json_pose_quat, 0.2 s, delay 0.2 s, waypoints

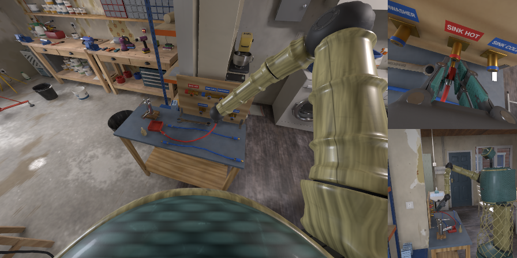R 818 -173 965, 63 -19 -75, -28 -96 0, 19. Head 0 49. Camera 130 -1 1622, 66 0 -75, 0 -100 0
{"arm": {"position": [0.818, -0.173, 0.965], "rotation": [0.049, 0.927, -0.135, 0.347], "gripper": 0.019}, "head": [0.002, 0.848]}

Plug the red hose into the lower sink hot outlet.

{"arm": {"position": [0.827, -0.175, 0.965], "rotation": [0.049, 0.927, -0.134, 0.348], "gripper": 0.000}, "head": [0.004, 0.848]}
